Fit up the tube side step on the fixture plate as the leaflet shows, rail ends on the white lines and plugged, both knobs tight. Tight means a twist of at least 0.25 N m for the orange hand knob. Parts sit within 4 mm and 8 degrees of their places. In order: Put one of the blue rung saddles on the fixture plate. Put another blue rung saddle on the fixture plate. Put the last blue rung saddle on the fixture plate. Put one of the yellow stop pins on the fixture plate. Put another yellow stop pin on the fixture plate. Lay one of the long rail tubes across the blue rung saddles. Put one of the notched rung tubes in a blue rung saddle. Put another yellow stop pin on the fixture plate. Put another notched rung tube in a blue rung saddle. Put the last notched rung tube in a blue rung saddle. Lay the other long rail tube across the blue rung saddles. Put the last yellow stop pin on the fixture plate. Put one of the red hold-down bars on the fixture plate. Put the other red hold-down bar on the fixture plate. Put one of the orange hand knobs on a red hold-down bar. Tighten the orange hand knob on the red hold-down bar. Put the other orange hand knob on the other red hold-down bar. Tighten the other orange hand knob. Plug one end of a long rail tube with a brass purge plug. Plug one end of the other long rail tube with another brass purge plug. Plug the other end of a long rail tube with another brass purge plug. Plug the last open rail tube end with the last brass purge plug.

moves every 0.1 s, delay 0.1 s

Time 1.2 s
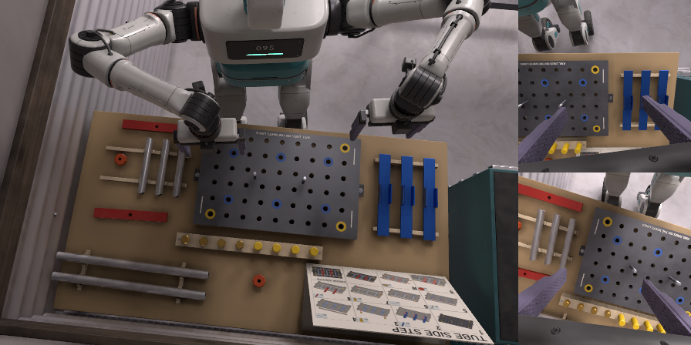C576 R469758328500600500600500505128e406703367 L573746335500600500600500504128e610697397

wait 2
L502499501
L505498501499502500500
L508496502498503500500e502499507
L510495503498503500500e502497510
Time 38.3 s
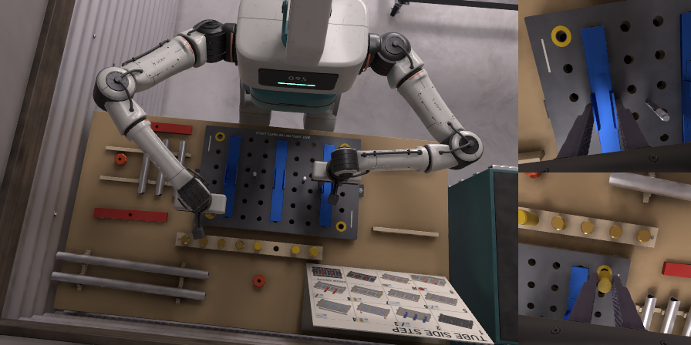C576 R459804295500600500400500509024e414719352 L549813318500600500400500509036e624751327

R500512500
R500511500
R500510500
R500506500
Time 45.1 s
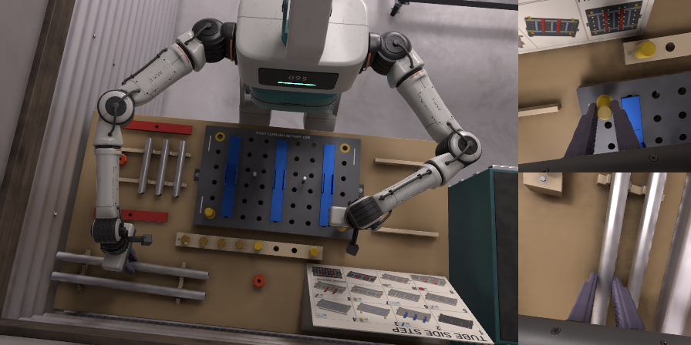C576 R402819256496595469488469406025e408741350 L559808286500600500400500509024e622750326

L500506500
hold
hold
L500502500500500500519
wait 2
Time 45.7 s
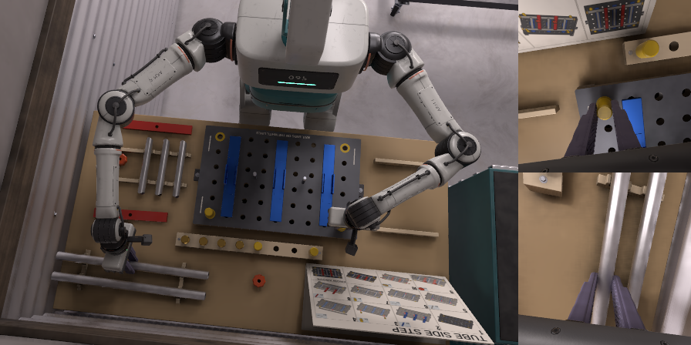C576 R402819256496595469488469406025e408741350 L559809286500600500400500509024e622750326

hold
hold
L500500500
R500494500 L500493500
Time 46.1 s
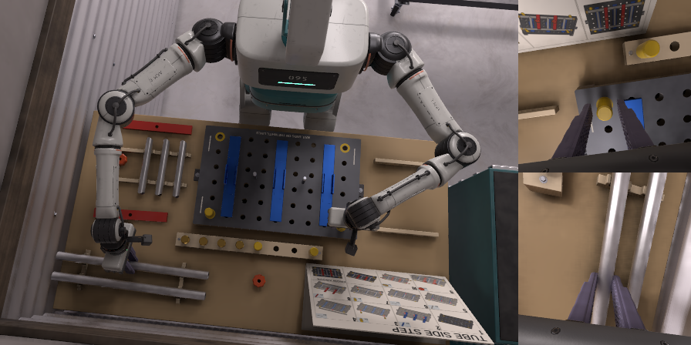C576 R402819256496595469488469406025e408741350 L559810286500600500400500509043e622751326

R500483500e499497501 L501481500e500488500
R507470502500500500500e499485504 L502468499500505500500
R519461507501500500500 L506459497500511500500
R536463513502500500500 L509454496500516500500
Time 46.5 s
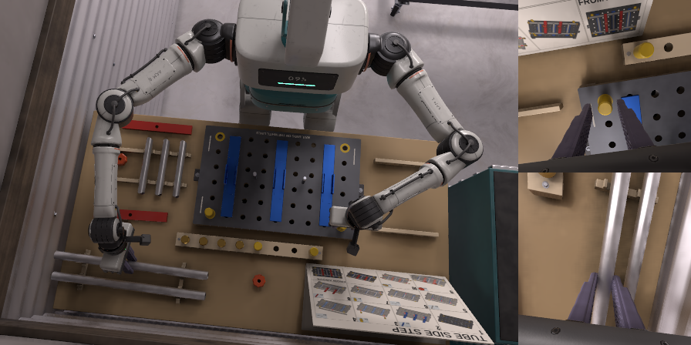C576 R404811257496595470488470405025e407736352 L559800285500600500401500515043e622744326

R551474520504499499500 L511452495500518500500e498474502
R560485524505499499500 L510456495500516500500e499471504
R564492525506499499500 L508465496500512500500e498475504
R565495525506499498500 L505478497500507500500e498483503
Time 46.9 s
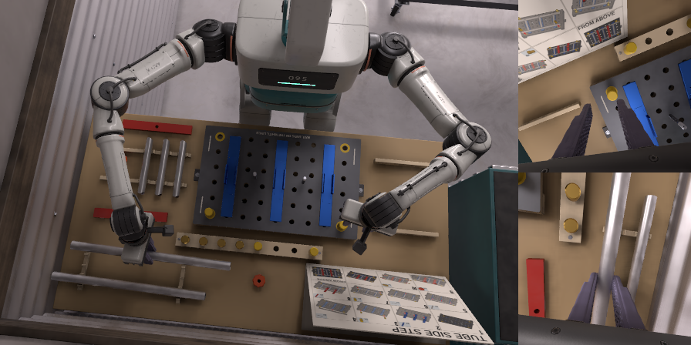C576 R426802265496597476488476404025e409728353 L564781283500600500407500538043e621733327

R566496525506499498500
R566496525506499499500
R566495525506499499500 L501500500
R565495525505499498500 L501500500
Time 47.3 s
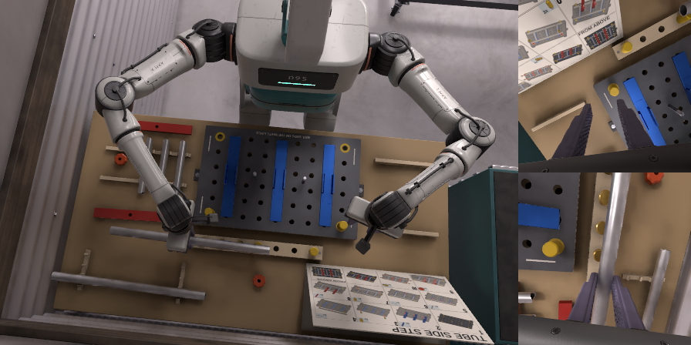C576 R454800276497599485489485402025e416724348 L564777282500600500409500542043e621731328

R564495525505498498500e527489484
R564496525506498499500e532489483
R564496525506499499500e535491482
R564497525505499499500e537494483
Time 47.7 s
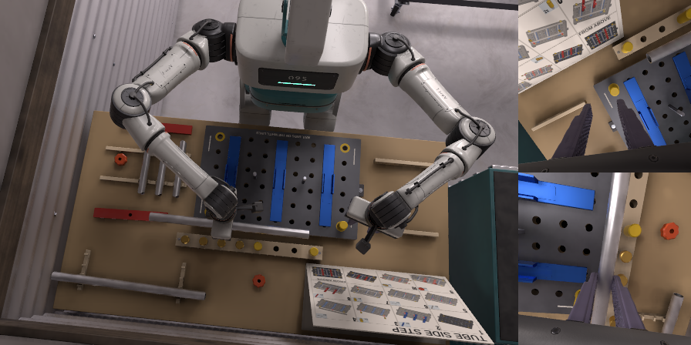C576 R482799287499600493490493401025e429719340 L565777282500600500409500542043e621731328

R562498524505499499500e539496484
R553501521504499499500e534499487
R537506515e524501491
R521507508501500499500e512502496
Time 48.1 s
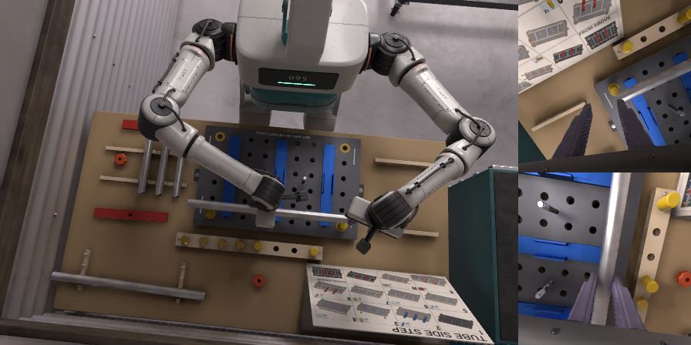C576 R507800297499600500491499400025e444719335 L565777282500600500409500541043e621731328

R508503502
hold
hold
hold
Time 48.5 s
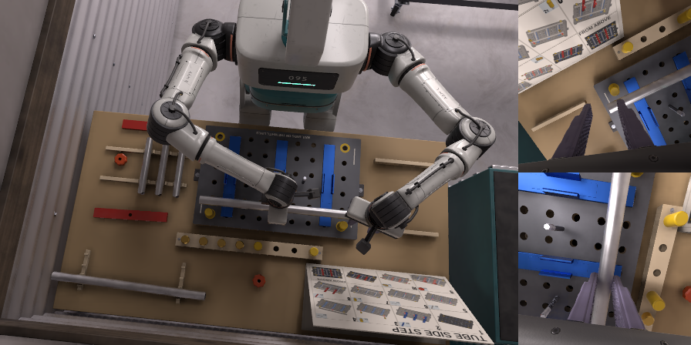C576 R510802298500600500490500400025e446719334 L565777282500600500409500541043e621731328

R500507500
R500516500
R500521501
R500519500
